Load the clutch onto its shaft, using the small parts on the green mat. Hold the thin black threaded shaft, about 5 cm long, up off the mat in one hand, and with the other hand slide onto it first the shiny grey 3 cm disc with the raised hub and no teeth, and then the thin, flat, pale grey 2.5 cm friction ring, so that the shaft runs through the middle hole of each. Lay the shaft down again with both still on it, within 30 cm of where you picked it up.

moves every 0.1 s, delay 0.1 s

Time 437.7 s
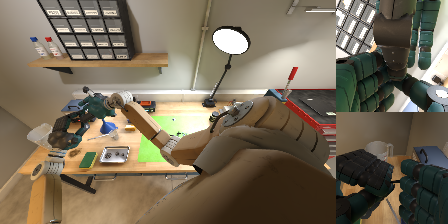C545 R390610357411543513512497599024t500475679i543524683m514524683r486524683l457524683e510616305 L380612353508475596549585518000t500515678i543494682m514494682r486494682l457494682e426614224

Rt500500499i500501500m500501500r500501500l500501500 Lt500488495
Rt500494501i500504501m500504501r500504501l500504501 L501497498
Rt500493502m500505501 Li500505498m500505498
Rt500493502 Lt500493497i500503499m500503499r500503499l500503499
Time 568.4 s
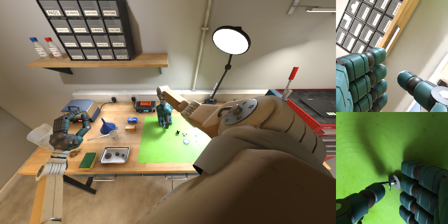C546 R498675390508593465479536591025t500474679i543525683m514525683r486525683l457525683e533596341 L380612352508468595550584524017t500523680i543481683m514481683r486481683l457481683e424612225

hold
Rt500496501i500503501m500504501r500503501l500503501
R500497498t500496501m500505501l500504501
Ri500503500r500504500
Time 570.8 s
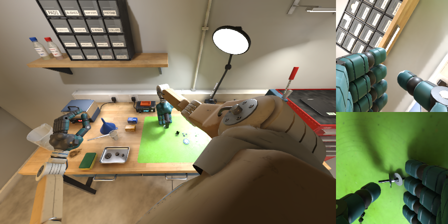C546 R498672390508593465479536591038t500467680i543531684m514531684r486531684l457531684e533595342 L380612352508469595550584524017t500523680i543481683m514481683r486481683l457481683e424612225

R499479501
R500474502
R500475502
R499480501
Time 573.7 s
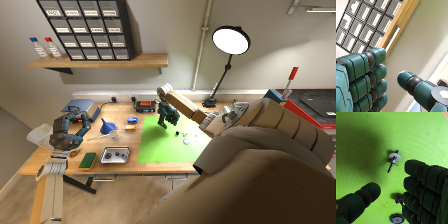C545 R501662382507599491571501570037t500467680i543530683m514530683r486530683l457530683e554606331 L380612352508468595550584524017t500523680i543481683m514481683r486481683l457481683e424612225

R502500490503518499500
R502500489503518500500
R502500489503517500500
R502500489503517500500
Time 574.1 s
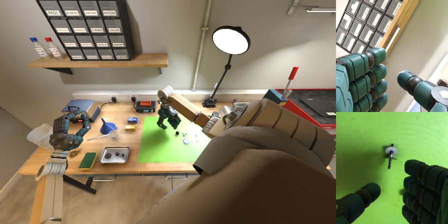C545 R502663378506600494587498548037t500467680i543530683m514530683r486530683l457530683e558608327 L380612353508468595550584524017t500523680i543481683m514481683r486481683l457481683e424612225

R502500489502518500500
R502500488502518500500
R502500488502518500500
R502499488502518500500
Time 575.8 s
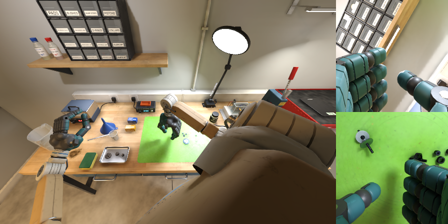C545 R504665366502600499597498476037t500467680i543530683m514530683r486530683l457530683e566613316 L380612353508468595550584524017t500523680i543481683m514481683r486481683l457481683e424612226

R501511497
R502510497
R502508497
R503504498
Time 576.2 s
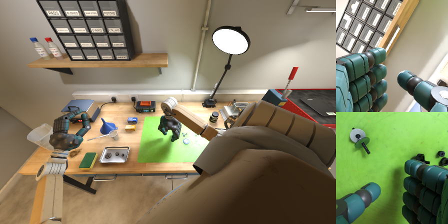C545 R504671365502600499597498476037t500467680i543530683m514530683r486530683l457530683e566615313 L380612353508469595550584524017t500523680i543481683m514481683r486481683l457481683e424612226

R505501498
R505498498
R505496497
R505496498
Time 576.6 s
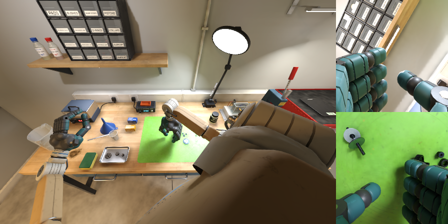C545 R506672365502600499597498476037t500467680i543530683m514530683r486530683l457530683e567615312 L380612353508468595550584524017t500523680i543481683m514481683r486481683l457481683e424612226

R505496498
R504497497
R505497497
R505497498
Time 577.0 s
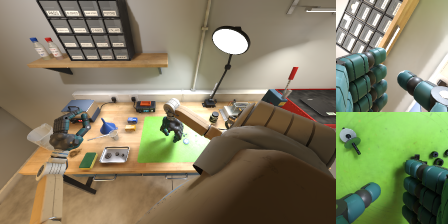C545 R508671364502600499597498476037t500467680i543530683m514530683r486530683l457530683e570614312 L380612353508468595550584524017t500523680i543481683m514481683r486481683l457481683e424612226

R505497498
R505497498
R505497497
R505497497
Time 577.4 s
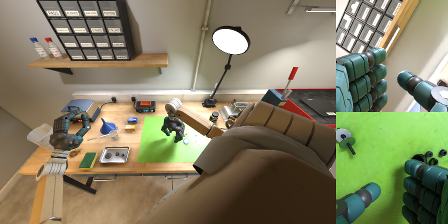C545 R510671364502600499597498476037t500467680i543530683m514530683r486530683l457530683e573613312 L380612353508468595550584524017t500523680i543481683m514481683r486481683l457481683e424612226

R505498498
R506499498
R506499497
R504498497
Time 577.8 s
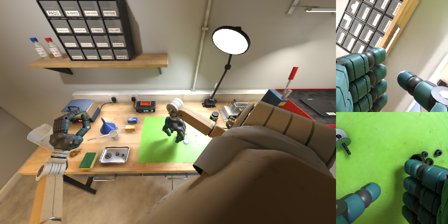C545 R512671363502600499597498476037t500467680i543530683m514530683r486530683l457530683e575612312 L380612353508468595550584524017t500523680i543481683m514481683r486481683l457481683e424612226

R503498498
Ri500500501
hold
hold
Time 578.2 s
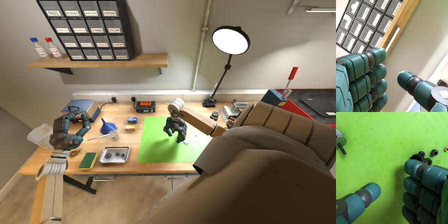C545 R513670363502600499597498476037t500467680i543530683m514530683r486530683l457530683e577612312 L379612353508468595550584524017t500523680i543481683m514481683r486481683l457481683e424612226

hold
hold
R500497499i500499501
R500495499
R499492499
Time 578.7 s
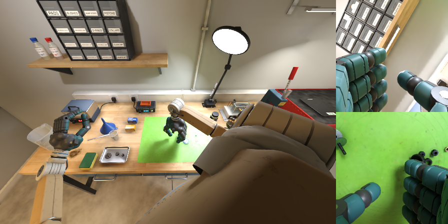C545 R513670363502600499597498476037t500467680i543530683m514530683r486530683l457530683e577612312 L379612353508468595550584524017t500523680i543481683m514481683r486481683l457481683e424612226

R498490499
R495488499
R493486500
R491485501
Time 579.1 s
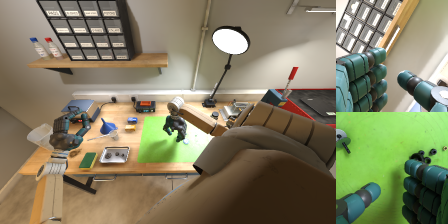C545 R512667363502600499597498476037t500467680i543530683m514530683r486530683l457530683e576611314 L379612353508468595550584524017t500523680i543481683m514481683r486481683l457481683e424612226

R490486500
R492489500
R495493500
R498496499
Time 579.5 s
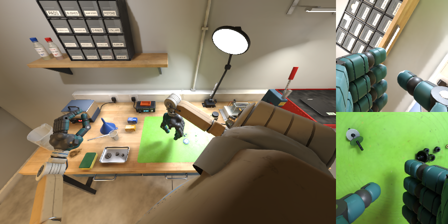C545 R508662364502600499597498476037t500467680i543530683m514530683r486530683l457530683e573610317 L379612353508468595550584524017t500523680i543481683m514481683r486481683l457481683e424612226

hold
hold
hold
R500494502501500501500
R500490505501501502500
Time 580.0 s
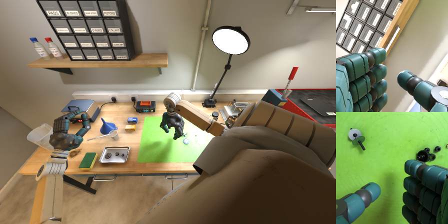C545 R508661364502600499597498476037t500467680i543530683m514530683r486530683l457530683e572610317 L380612353508468595550584524017t500523680i543481683m514481683r486481683l457481683e424612226

R499484509501500503500
R499478513501500504500
R499474517501500506500
R499472519502500506500
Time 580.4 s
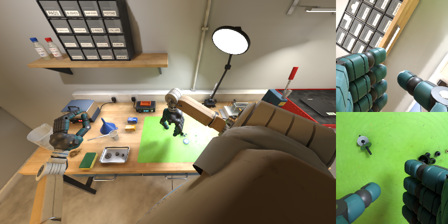C545 R507655369497600501597503476037t500467680i543530683m514530683r486530683l457530683e576605323 L380612353508468595550584524017t500523680i543481683m514481683r486481683l457481683e424612226

R499473518502500506500
R498476515501500505500
R499482510501500504500
R500488506501500503500
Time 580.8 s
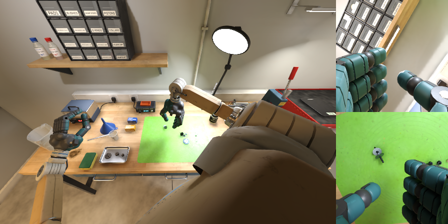C545 R506645377489599503596511476037t500467680i543530683m514530683r486530683l457530683e582593331 L379612353508468595549584524017t500523680i543481683m514481683r486481683l457481683e423612226

hold
hold
R500498498
hold
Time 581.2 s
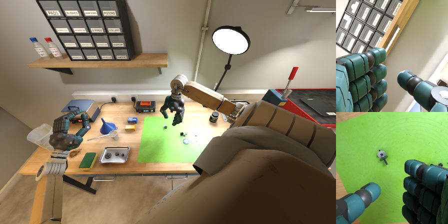C545 R506642379486599503596514476037t500467680i543530683m514530683r486530683l457530683e584590333 L379612353508468595550584524017t500523680i543481683m514481683r486481683l457481683e424612225

hold
hold
hold
hold
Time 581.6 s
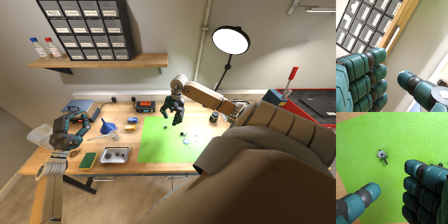C545 R506642379486599503596514476037t500467680i543530683m514530683r486530683l457530683e584590333 L379612353508469595550584524017t500523680i543481683m514481683r486481683l457481683e424612225

hold
hold
hold
hold
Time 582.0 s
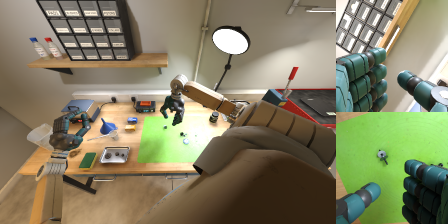C545 R506642379486599503596514476037t500467680i543530683m514530683r486530683l457530683e584590333 L379612353508469595550584524017t500523680i543481683m514481683r486481683l457481683e424612225

done
